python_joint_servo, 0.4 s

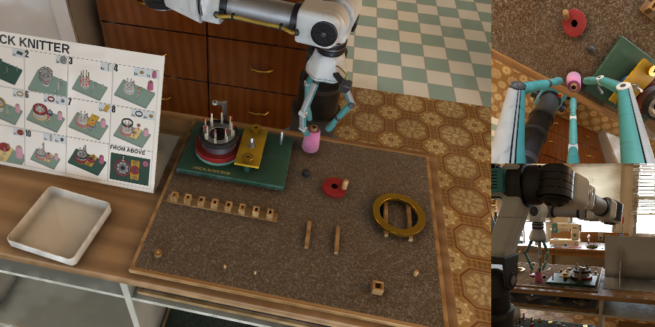R joints 79 27 -87 109 -102 91 -11, 401 7 890, 0 0 -100, 4 -100 0, 48, tips 0 -31 199, 26 15 199, -26 15 200. Torso joints 371. Base. Camera 1214 7 1583, -68 -13 -72, -23 97 4
arm.servo_j([1.372, 0.471, -1.512, 1.894, -1.780, 1.593, -0.199])
arm.gripper.move(0.048)
arm.move_thumb(0.000, -0.031, 0.199)
arm.move_index(0.026, 0.015, 0.199)
arm.move_middle(-0.026, 0.015, 0.200)
torso.move(0.371)
base.move(0.000, 0.000, 0.000)

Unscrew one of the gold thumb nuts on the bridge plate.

arm.servo_j([1.383, 0.473, -1.505, 1.898, -1.766, 1.602, -0.185])
arm.gripper.move(0.049)
arm.move_thumb(0.000, -0.030, 0.200)
arm.move_index(0.027, 0.015, 0.199)
arm.move_middle(-0.027, 0.016, 0.200)
